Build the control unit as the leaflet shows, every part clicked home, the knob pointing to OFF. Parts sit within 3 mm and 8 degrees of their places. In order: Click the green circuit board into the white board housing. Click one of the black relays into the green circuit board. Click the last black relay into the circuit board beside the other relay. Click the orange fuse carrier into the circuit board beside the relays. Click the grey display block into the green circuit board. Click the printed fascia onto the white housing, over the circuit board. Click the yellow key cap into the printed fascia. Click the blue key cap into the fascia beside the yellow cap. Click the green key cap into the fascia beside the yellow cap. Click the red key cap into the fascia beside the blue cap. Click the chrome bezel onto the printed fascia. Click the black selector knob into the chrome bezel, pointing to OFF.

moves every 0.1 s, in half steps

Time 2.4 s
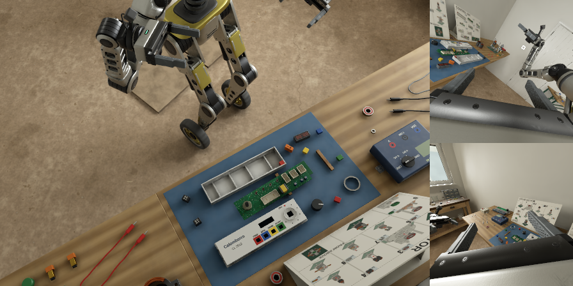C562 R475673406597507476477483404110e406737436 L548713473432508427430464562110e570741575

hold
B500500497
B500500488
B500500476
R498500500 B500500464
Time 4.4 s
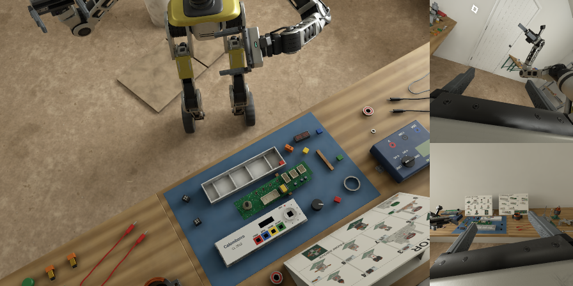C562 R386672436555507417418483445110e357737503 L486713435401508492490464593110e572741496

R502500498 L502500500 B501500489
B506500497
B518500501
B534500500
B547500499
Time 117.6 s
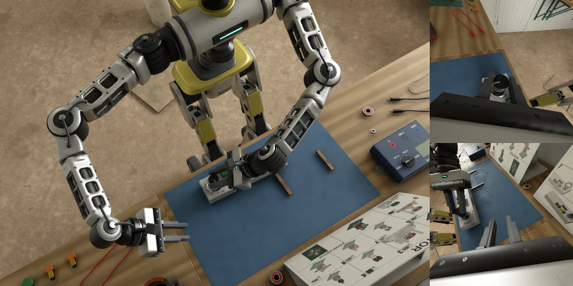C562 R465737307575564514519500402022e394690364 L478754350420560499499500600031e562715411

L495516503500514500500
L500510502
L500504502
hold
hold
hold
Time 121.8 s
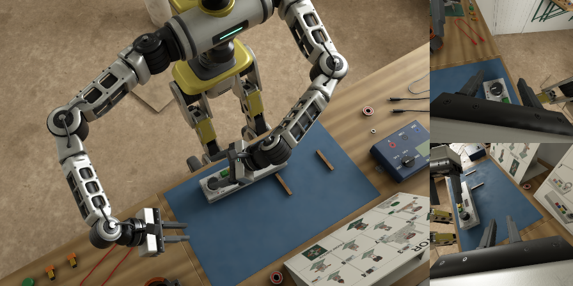C562 R465737307575564515519500402022e394690364 L482738350420560499499500600073e566706410

L575464501
L575486501
L559496500
L533500500
hold
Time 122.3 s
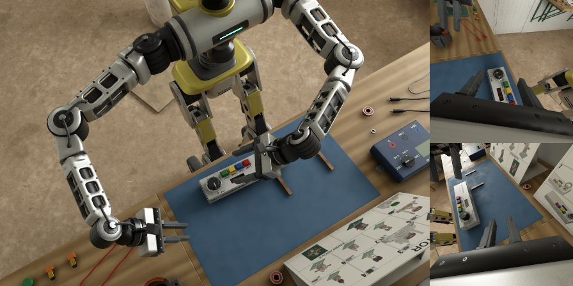C562 R465737307575564515519500402022e394690364 L498733350420560499499500600073e575704415

hold
hold
hold
hold
hold
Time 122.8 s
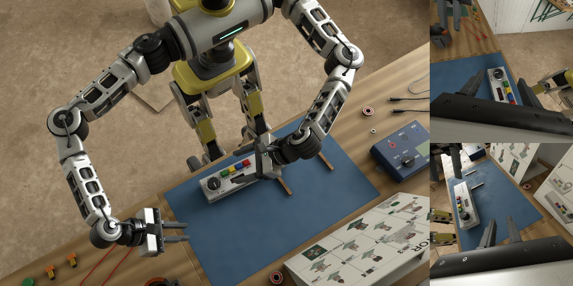C562 R465737307575564514519500402022e394690364 L498733350420560499499500600073e575704415

hold
hold
hold
hold
hold
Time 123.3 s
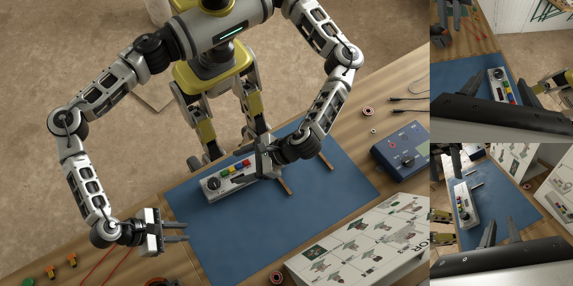C562 R465737307575564514519500402022e394690364 L498733350420560499499500600073e575704415

done
